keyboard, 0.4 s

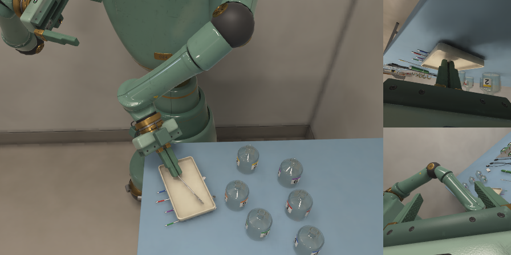R -234 389 683, 94 7 -32, -32 36 -88, 110. L -46 717 513, 46 69 -57, 78 0 63, 2. Camera 1594, -1 73 68, 100 1 0

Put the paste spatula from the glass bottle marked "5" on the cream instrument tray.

L> f3 x2
